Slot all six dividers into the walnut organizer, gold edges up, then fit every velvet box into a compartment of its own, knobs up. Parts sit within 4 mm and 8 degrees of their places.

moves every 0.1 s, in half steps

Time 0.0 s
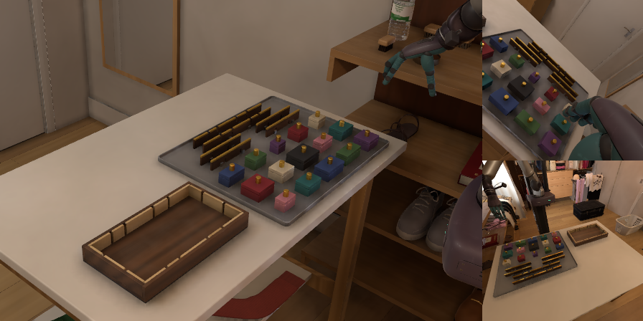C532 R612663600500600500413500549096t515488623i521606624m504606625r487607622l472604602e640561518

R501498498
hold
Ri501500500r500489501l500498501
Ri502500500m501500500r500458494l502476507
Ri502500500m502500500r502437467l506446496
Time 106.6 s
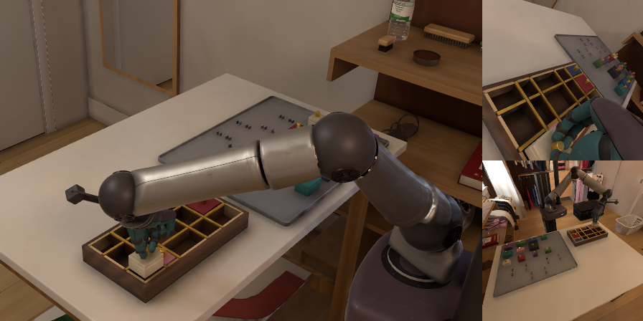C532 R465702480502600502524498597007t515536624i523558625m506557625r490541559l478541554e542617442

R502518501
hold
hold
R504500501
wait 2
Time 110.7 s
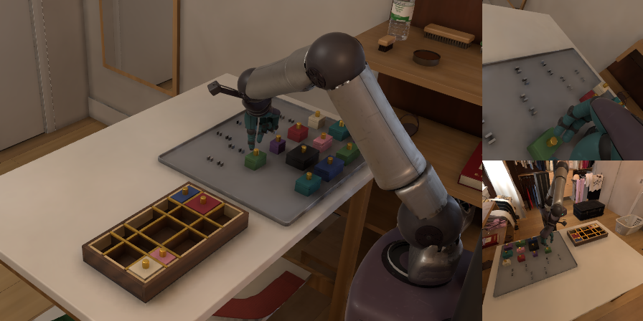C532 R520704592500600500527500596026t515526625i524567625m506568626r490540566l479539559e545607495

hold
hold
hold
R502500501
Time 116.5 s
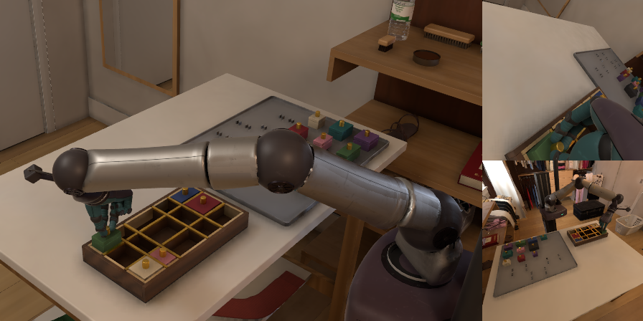C532 R443704498504600500522499598006t515535624i524556625m506557626r490541559l478541553e523633457

R503522499502504501500
R503532499
R503532499502502501500
R502524501
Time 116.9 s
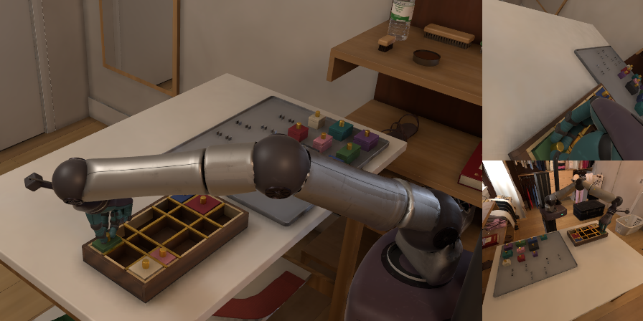C532 R443709497504600501523498597006t515535624i524556625m506557626r490541559l478541553e522635456

R502512501
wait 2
Rt500503499i500499499m500498499
R504492501t500501500i500501500m500500501
R513466507t500498500i500502500m500502500
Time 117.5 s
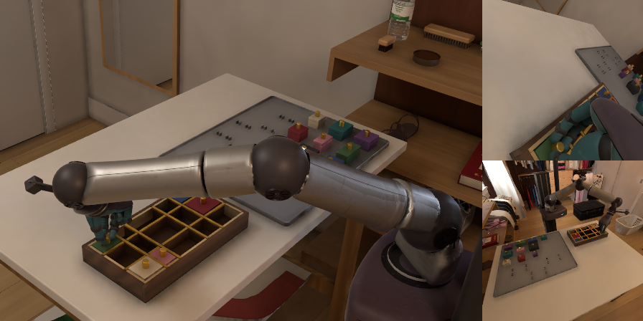C532 R442709497504600501523498597007t515534624i524557625m506557626r490541559l478541553e522636456

R528438516500504500500t500496500i500504500m500504500
R564434541499510502500t500490500i500510500m500512499r500500502l500500501
R602450565499518502500t500493500m500510499r500499504l501498503
R631474586499526502500t500496500m500506499r500499505
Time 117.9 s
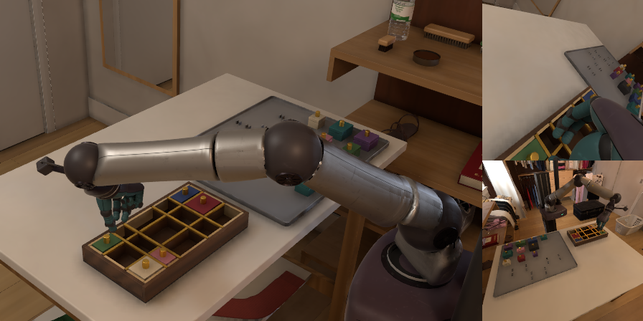C532 R450701502503600501527498596025t515526625i524566625m506567626r490541561l478540555e528627456

R645488593500530500500r500499504l501499503
R649494595502532501500m500499500l500500502
R649498595502534501500r500500502l500500502
R649498595502534501500l500500502
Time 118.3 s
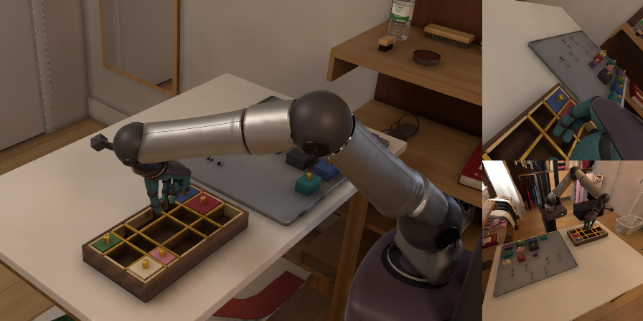C532 R473700517502600501543498590027t515526625i524567625m506567625r490540565l479539558e537615457

R648498596500536500500
R648498596500536500500
R650498597500534500500
R649500595499534502500
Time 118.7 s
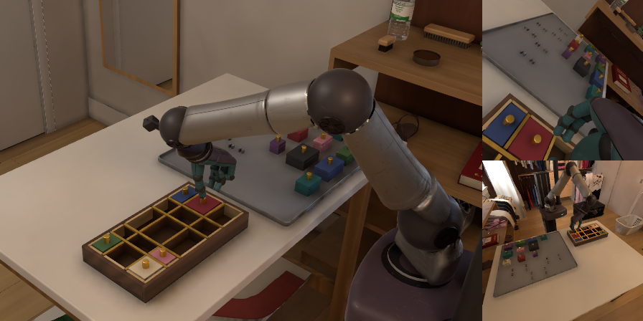C532 R496700533502600500560499580026t515526625i524567625m506567625r490540566l479539559e544607462

R651498595501534503500
R649500595499534502500
R649498595500534500500
R649500595500534500500
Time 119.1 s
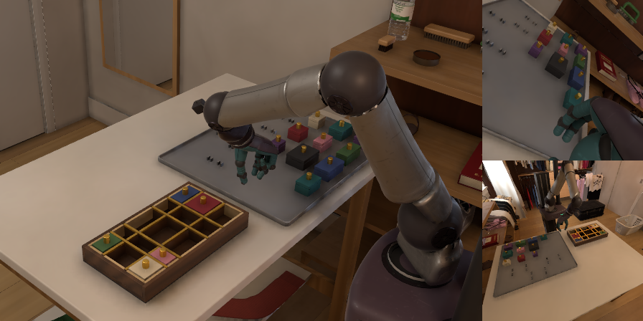C532 R519700548500600500573500568026t515526625i524568625m506567625r490540566l479539559e549603468

R649500595500534500500
R649504595501532503500
R642512592501528503500
R618530575502520501500
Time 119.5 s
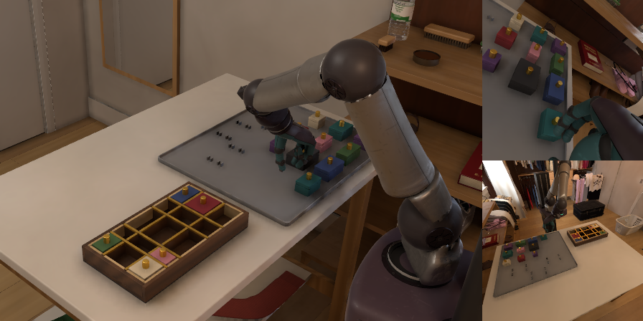C532 R542700563499600500584501554026t515526625i524568625m506567625r490540566l479539559e549602476

R589544554500512500500
R553540531
hold
hold
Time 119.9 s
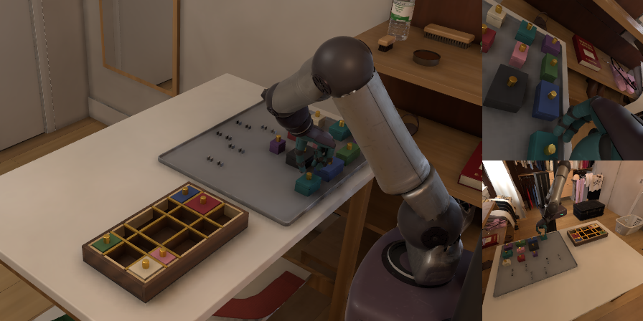C532 R554706570499600499587501549026t515526625i524568625m506567625r490540566l479539559e546604483

hold
hold
R500514500503502499500t500506500i500495500m500495500
R498528499
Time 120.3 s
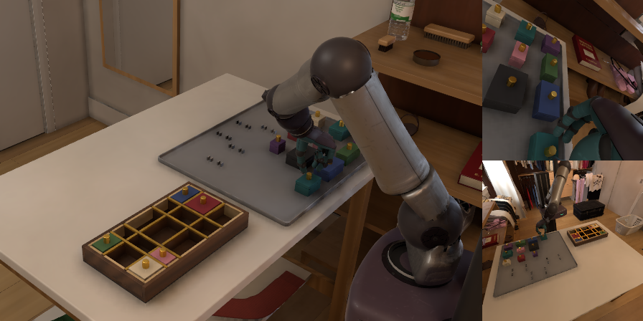C532 R554707570500600500587500549021t515529625i524565625m506565625r490540566l479539559e546604483

R498532499t500505500i499495500m500495500
R500528500t500505500i499495500m500495500
Rt500505500i500495500m500495500
Rt500505500i500495500m500495500
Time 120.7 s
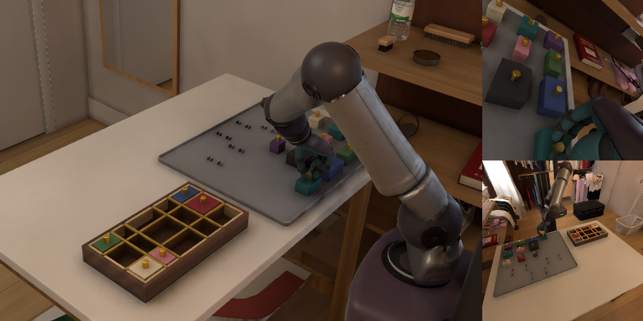C532 R553712570500600501587500549009t515534625i524559626m506559625r490540566l479539559e542607484

R503502499t500501500i500494500m500497500
Ri500494500m500501500
Rt500502499i500497499m500499499
Rt500507498m500496499r500500499
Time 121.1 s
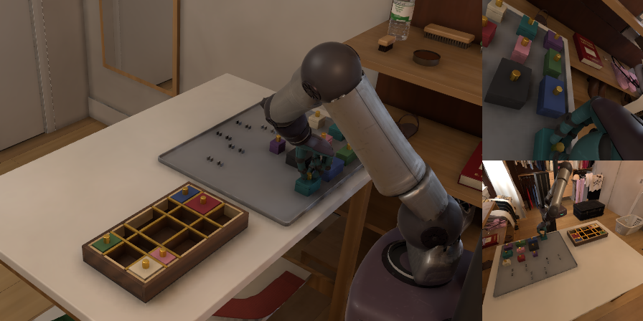C532 R553712570500600501587500548007t515534625i524555626m506558625r490540566l479539559e542607484

Rt500509498m500495499r500500497l500500498
R503496499t500506498m500497499
R502470501r500500497l501500497
R499438497500498500500i499497499r500500497
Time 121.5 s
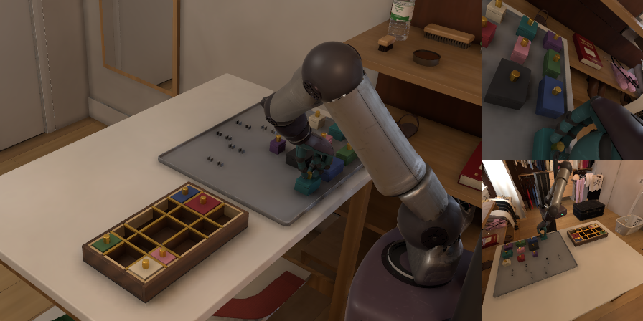C532 R553710570500600501587500548006t515535624i524556626m507558626r490540563l479539557e543606484

R476406485500488500500r500501498l500501498
R447394464500472500500t500506499
R415414445500450500500m499496499r499501499l500501499
R393444431500432500500r499501499
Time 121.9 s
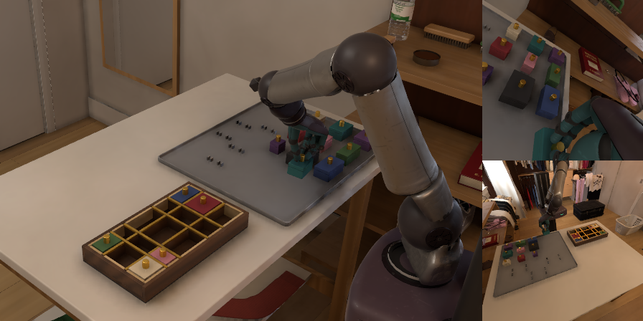C532 R544695565500600501578500562006t515535625i524556626m506558626r490541561l479540555e553599476

R379474422500418500500t501507498m500496498r500501498l500500499
R372490417500412500500l500500499
R373496415500410500500
R373498415500410500500
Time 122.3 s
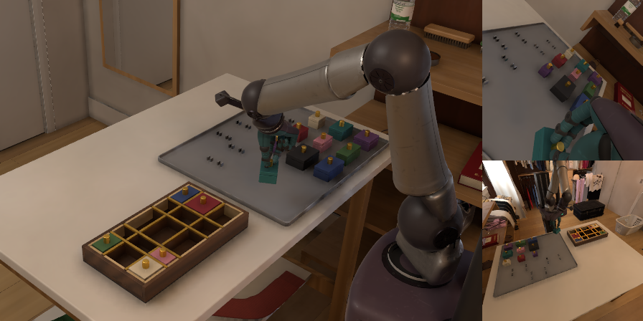C532 R524693552500600501541499591006t516536625i524556626m507558626r490542559l478540554e564595469

R370498417500410500500
R372500417500410500500
R372500417500410500500
R373500415499410502500
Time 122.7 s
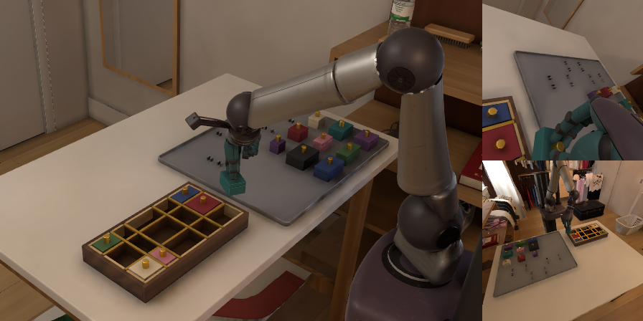C532 R503693538501600501492499600006t516536625i524556626m507558625r490542559l478540554e568593467

R370506417499414502500
R375514420499424502500
R398532435500446500500
R427542453499470502500
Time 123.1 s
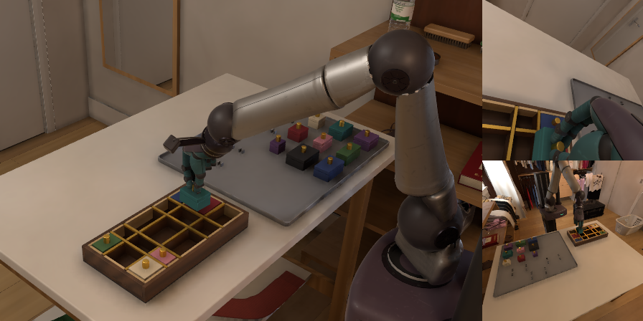C532 R484696526501600501454499589006t516536625i524556626m507558625r490542559l478540554e565594468

R461538473
R483522488499496502500
R497508497
hold
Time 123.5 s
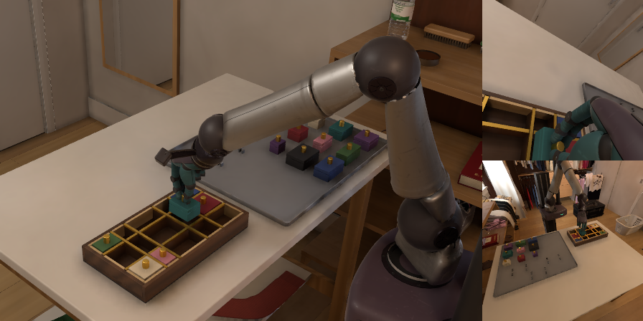C532 R480700524500600501451499587006t516536625i524556626m507558625r490542559l478540554e560597467

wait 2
R504502501498498499500
R504506501
R504516501
R504522501500498500500
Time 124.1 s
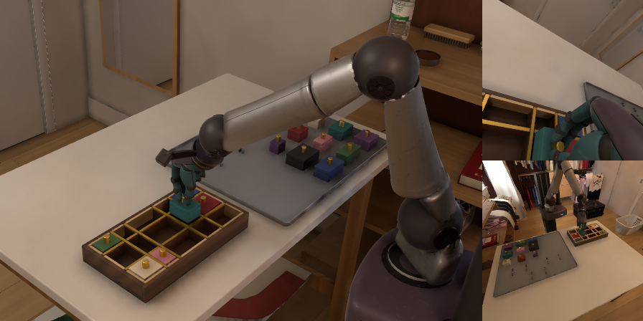C532 R481701524501600500451500587006t516536625i524556626m507558625r490542559l478540554e559597467

R504520501
Rt499506498
hold
hold
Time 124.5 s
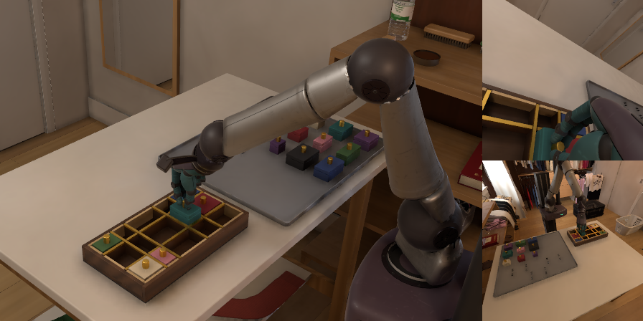C532 R481704524501600500450500587006t515535624i524556626m507558625r490542559l478540554e558598467

hold
R502510501
R502520501
R502530501
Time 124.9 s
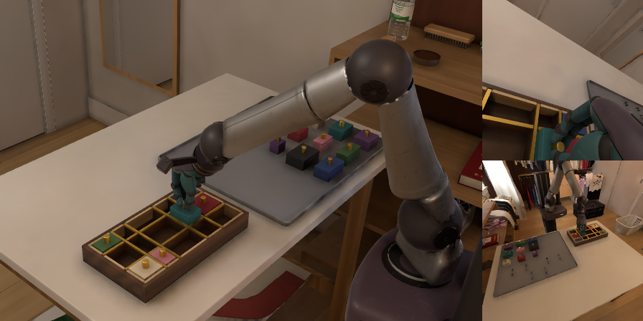C532 R481705524501600500450500587006t515535624i524556626m507558625r490542559l478540554e557598467

R502532501
R502524501
hold
hold
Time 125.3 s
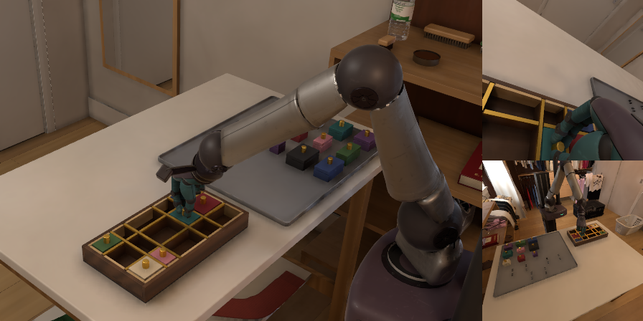C532 R481710524501600500450500587006t515535624i524556625m507557625r490542559l478540554e554600466

hold
R503500499t501505499m500497499
R504494501t500502500i500499500m500499500
R507468505500502500500t500499500i500501500m500501500
R516442516500504500500t500497500i500503500m500503500
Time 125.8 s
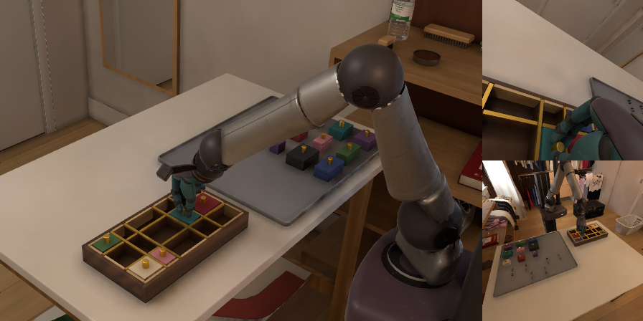C532 R481708524501600500451500587009t515534625i524557626m507559626r490542559l478540554e554600466

R544434545500510500500t500495500i500505500m500505500
R573448576500518500500t500491500i500512500m500510500r500499503l500500502
R596472601500528500500t500494500i500509500m500507500r500499505l500500503
R607488614500534500500l500500503
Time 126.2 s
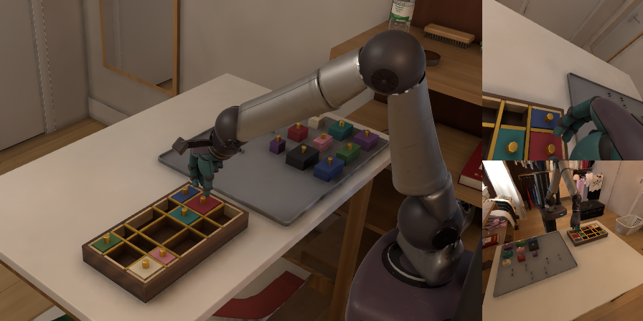C532 R491700536501600500460500591026t515526625i524567626m507568626r490541563l478540556e562595470

R610496617500536500500r500499503
R612498617500536500500r500500502l500500502
R611498619500538500500r500500502
R610498617500538500500
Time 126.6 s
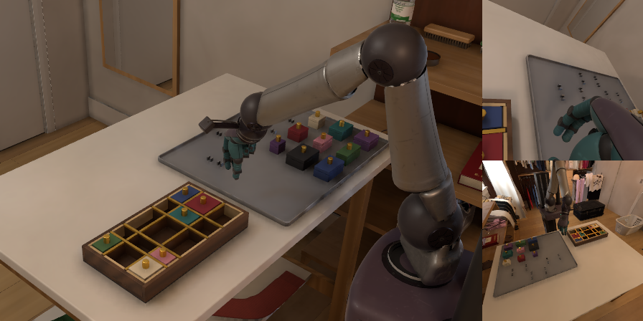C532 R509700554501600500479500598027t515526625i524568626m507568626r490541566l478540558e564594475

R610498617500538500500l501499501
R610498617500538500500
R612498617502536501500
R612498617502538501500
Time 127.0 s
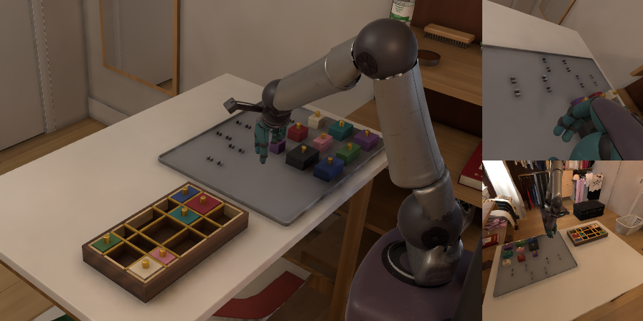C532 R526700573500600500499500600027t515526625i524568626m507568626r490541566l479539559e562595482

R612500617502538501500
R612500617500536500500
R610506617500534500500
R605516611500530500500
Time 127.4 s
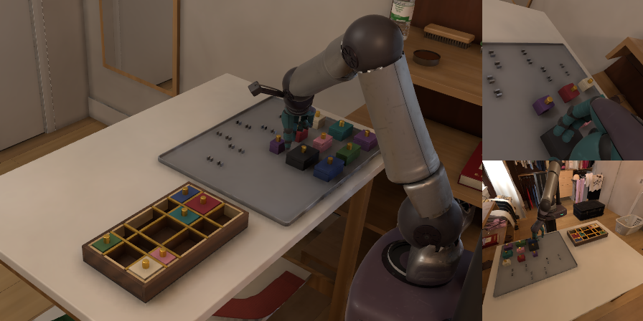C532 R543700592500600499519500598027t515526625i524568626m507568626r490541566l479539559e559597492

R585532589500522500500
R563544562
R535536533502506501500
R518522515
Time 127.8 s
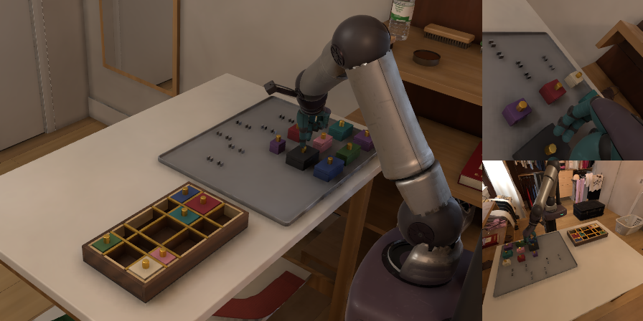C532 R552706602500600499527501596027t515526625i524568626m507568626r490541566l479539559e557601504

hold
hold
hold
R500498500
R500506500t500506500i500494500m500494500
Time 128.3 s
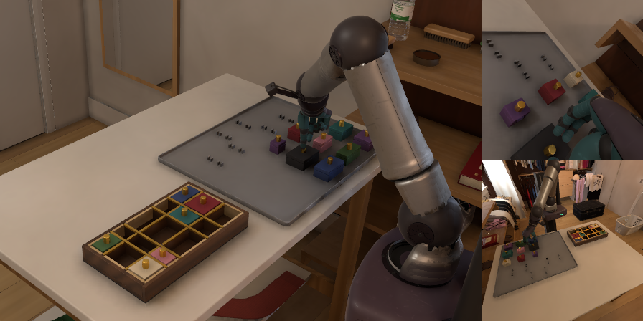C532 R553707602500600500527500596026t515526625i524568626m507568626r490541566l479539559e556602504

R500520500
R501528498t500506500i500494500m499494500
R501528498t500506500i500494500m499494500
R501520498t500505500i500494500m500494500
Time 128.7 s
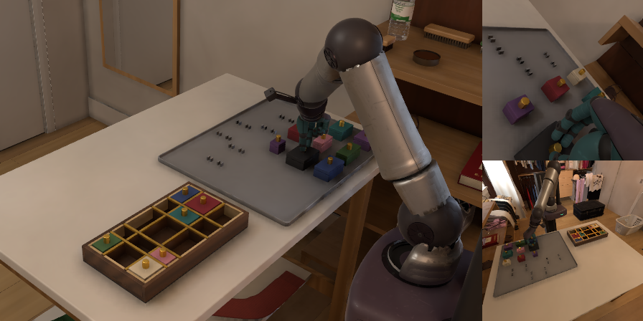C532 R553711602500600500527500596010t515534625i524559626m506559626r490541566l479539559e554604506

Rt500506500i499494500m500494500
Rt500500499i499493499m500499499
Rt500504499i499498499m500498499
Rt501508497i499497498m500496498r500500498l500500499
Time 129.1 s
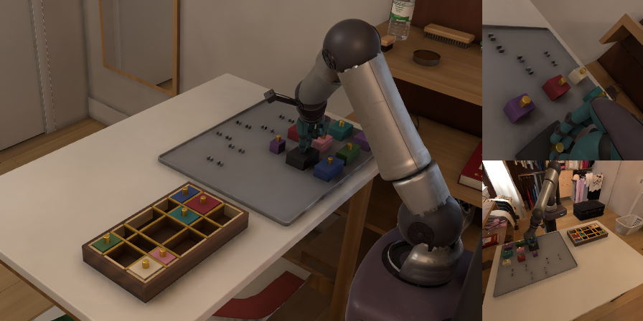C532 R553712602500600500527500596007t515534625i524556626m506557625r490541566l479539559e554604506

Rt501509498r500500497l500500497
hold
Rr500500497l500500498
R502484501r500500497l500501498e512492496
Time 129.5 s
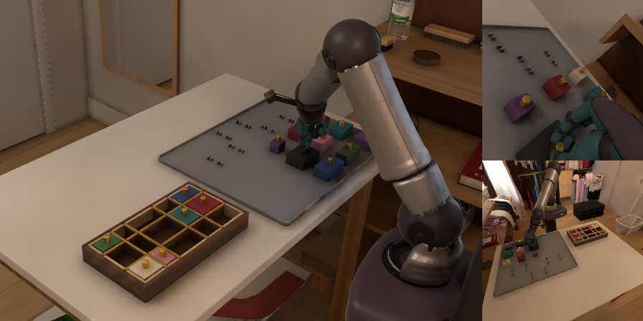C532 R553712602500600500527500596006t515535625i524556625m506557626r491541562l479539556e554604506

R500454500e527480484
R488420485r499501498l500501498e537466460
R467394461e541456432
R440400430e533460412
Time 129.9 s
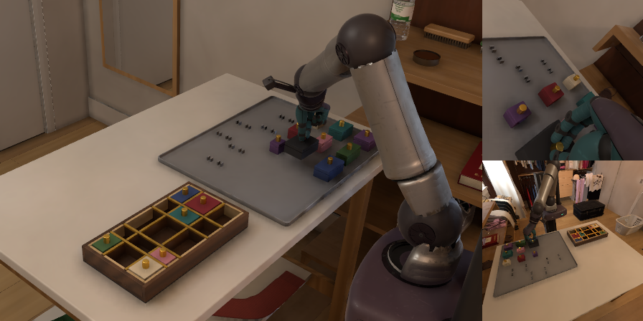C532 R550700599500600500527500596006t515536625i524556625m506557626r490541560l478541554e558600501

R414428402e518470405
R399462384e505484408
R389484374e498492415
R389496370
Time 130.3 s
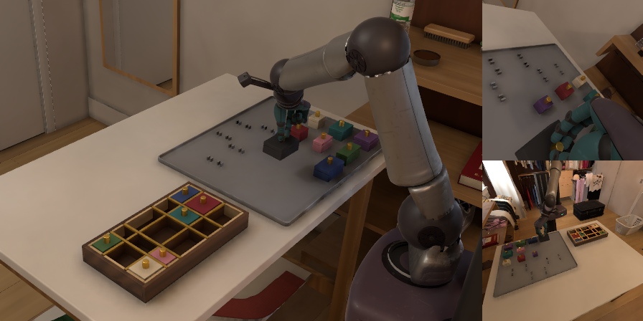C532 R534693582500600500527500596006t515536625i524556625m506557626r490541560l478541554e560596486

R389498370
R389498370498500499500
R387500369
R386500371
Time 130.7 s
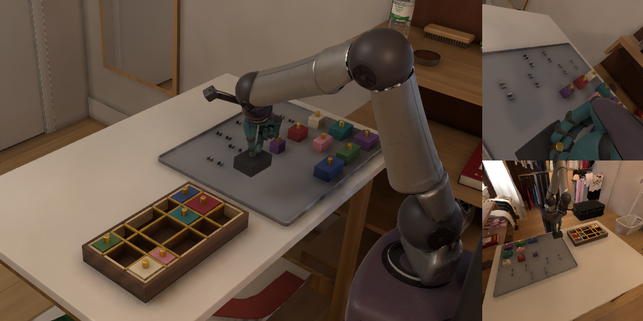C532 R515693561500600500527500596006t515536625i524556625m506557626r490541560l478541554e559596475

R386500371
R386500371
R386498371t499507498r500501499
R387500369
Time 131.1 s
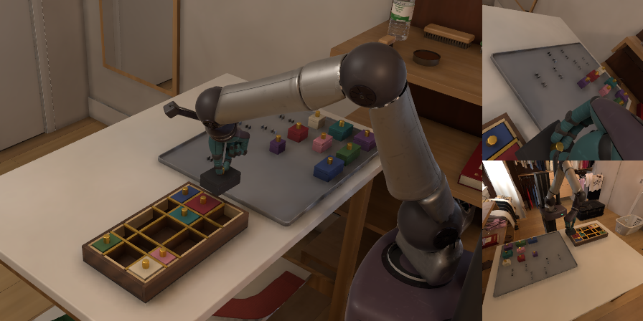C532 R497693540500600500527500596006t515536625i524556625m506557626r490542559l478541554e555599466

R389498370
R389502370
R388508372
R402524387
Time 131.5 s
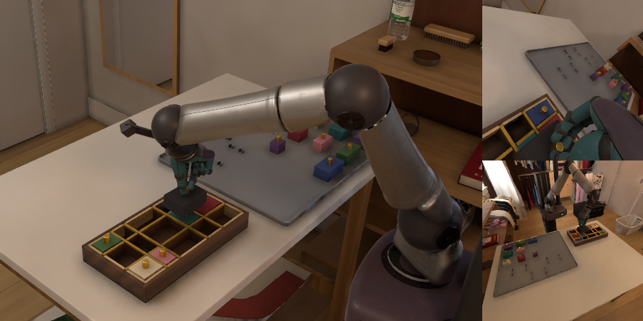C532 R478694520500600500527500596006t515536625i524556625m506557626r490542559l478541554e548605459

R424540414
R453544446
hold
R493514489
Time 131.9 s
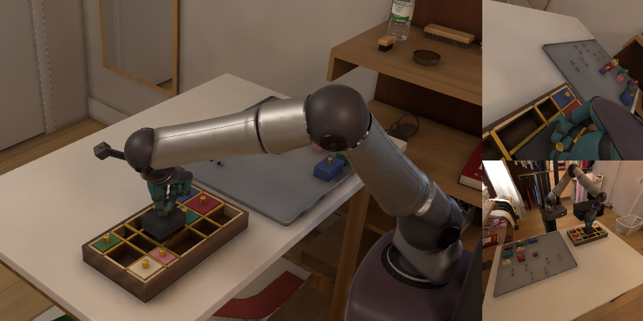C532 R470700511501600500527500596006t515536625i524556625m506557626r490542559l478541554e542612455

hold
hold
hold
R503500503499500497500
R502504505497498497500
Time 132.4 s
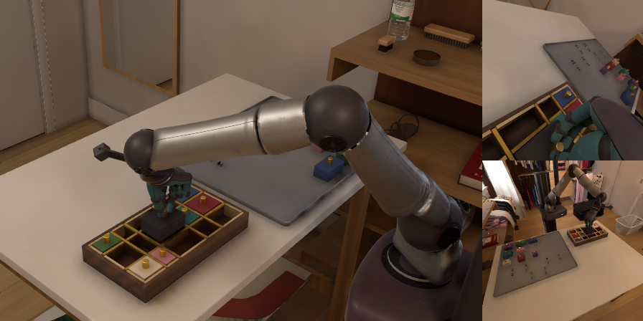C532 R470700510501600500527500596006t515536625i524556625m506557626r490542559l478541554e541612455

R502514505
R501522503
R502520501
hold
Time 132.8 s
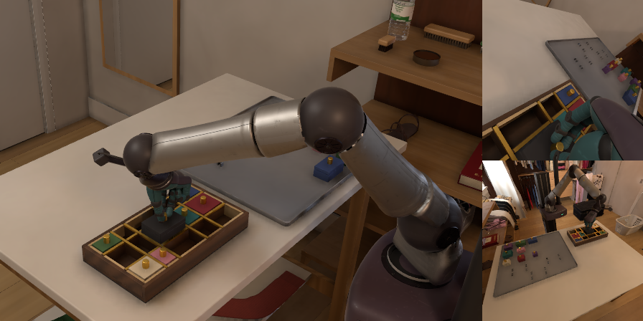C532 R470703511502600499526501596006t515536625i524556625m506557626r490542559l478541554e540613455

R502502501500500500500
hold
hold
R503510499
R503520499499500497500
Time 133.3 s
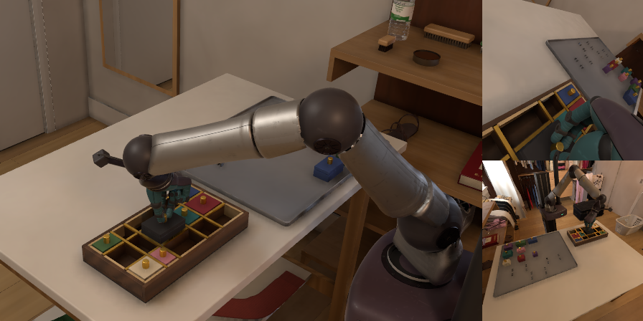C532 R470704511502600499526501596006t515536625i524556625m506557626r490542559l478541554e539614455

R503530499
R504532501
R504522501
R504512501
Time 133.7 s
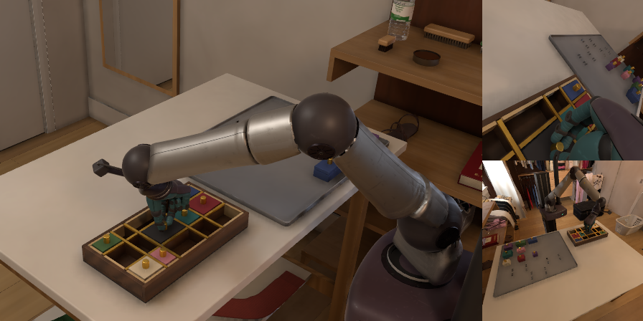C532 R470709511503600498526501596006t515536625i524556625m506557626r490542559l478541554e537616455

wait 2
Rt500506499i500498500
R504494501t500502500i500499500m500499500
R507468509t500499500i500501500m500501500
R515442522500502500500t500497500i500503500m500503500
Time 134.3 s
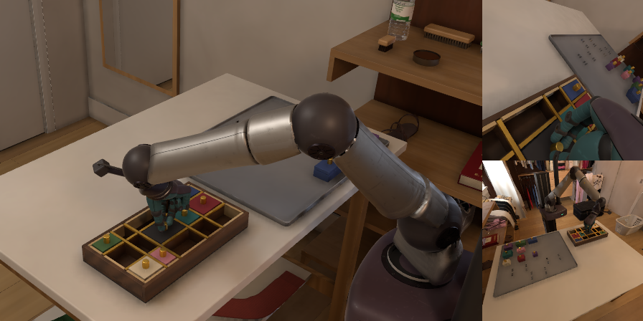C532 R470708511503600498526501596008t515534625i524557626m506558626r490542559l478541554e537616455

R537436557501508503500t500495499i500505499m500505499
R561450593501516503500t500490499i500510499m500510499r500499503l500499502
R580474621502524501500t500493499i500508500m500508500r500498503l501498503
R587488634500530500500t500496500m500504500r500498504
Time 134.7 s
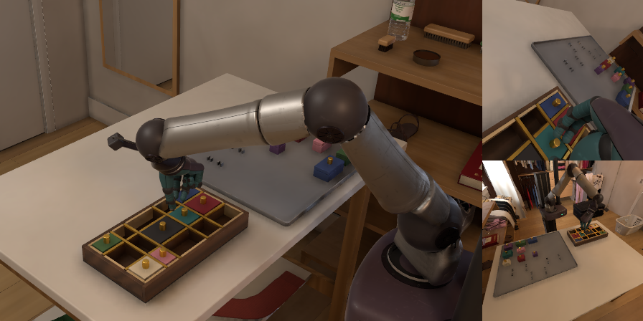C532 R478700523502600498533501595025t515526624i524566625m506567625r490541561l478539556e541610459

R590496637500532500500r500499503l501499502
R592498638502534501500t500501500l500500502
R592498638502534501500r500500502
R592498638502534501500r500500502l500500501
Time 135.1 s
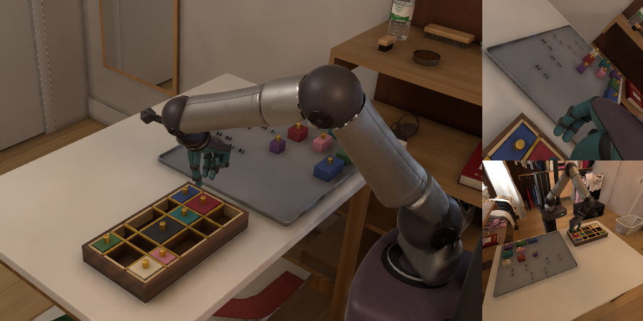C532 R492700544502600498549500587026t515526624i524567625m506567625r490540564l478539558e540609468

R592498638502534501500l500500501
R592498638502534501500
R592498638502534501500
R592500638502532501500
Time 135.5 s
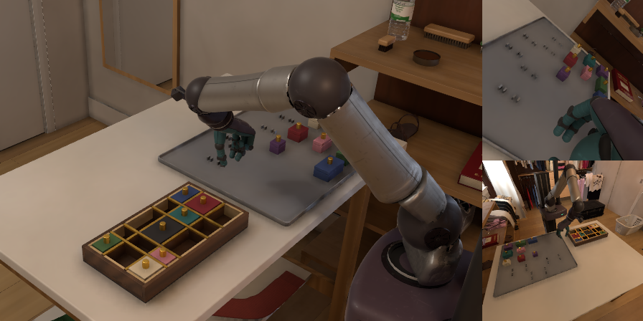C532 R506700566502600498565500576026t515526624i524567625m506567625r490540566l478539559e537611479

R591498640501532503500
R591498640501532503500
R591498640503534503500
R592500638504534501500
